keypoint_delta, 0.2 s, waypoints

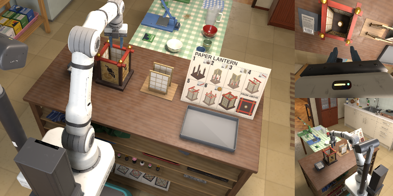R -98 963 1160, 0 100 1, 100 0 0, 40. Base. Camera 1282, 5 76 64, 100 -6 0

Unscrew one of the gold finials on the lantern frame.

R513522494500501502500501499 B500500500
